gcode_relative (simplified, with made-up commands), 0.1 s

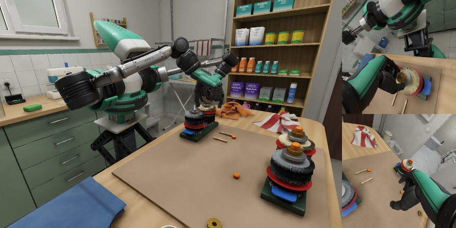R 569 -133 229, -2 8 -100, 97 26 0, 41, tips 15 8 125, 15 85 126, 7 43 74, -10 41 66, -21 39 60. L 484 118 174, 0 -1 -100, 80 60 -1, 21, tips 12 -23 125, 15 -71 125, 7 -45 62, -10 -42 56, -22 -42 51. Base. Camera 734 -709 413, -46 82 -35, 88 48 -3

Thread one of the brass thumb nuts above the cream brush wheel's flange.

T2 G91 G1 X0.0 Y0.0 Z0.0 A0.2 B-0.1 C11.7 S19.2
